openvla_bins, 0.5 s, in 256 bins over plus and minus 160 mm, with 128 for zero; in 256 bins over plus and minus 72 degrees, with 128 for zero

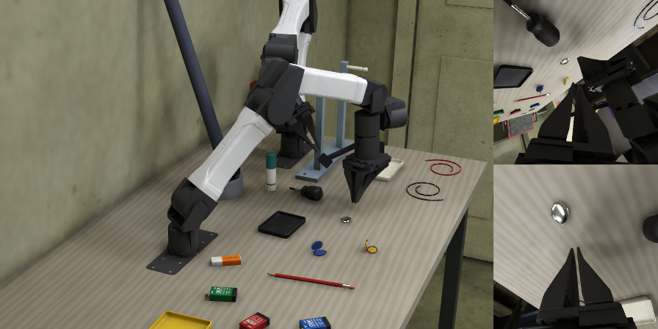R 249 77 1891, 5 93 36, -71 -22 66, 6. L 163 -40 1933, 49 85 -20, 86 -51 -6, 6. Camera 1686, 0 -92 -39

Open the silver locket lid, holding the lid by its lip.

119 146 118 127 124 128 19 128 128 128 128 128 128 21
